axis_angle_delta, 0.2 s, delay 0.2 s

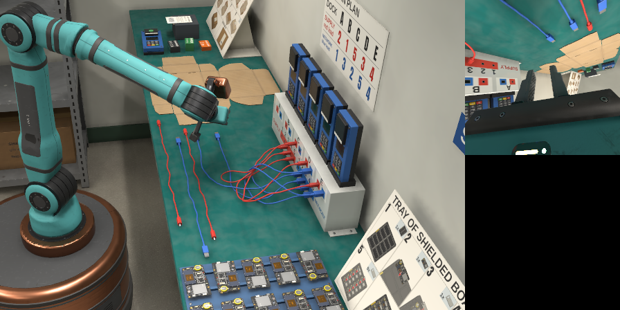R 614 -125 141, 36 65 -67, -88 48 -1, 27. Base. Camera 305 -1656 1098, 19 80 -57, 98 -21 3

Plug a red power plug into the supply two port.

position: -5.5 9.3 -2.1; rotation: 0.02 0.03 1.00 18.3
base: 0.0 0.0 0.0
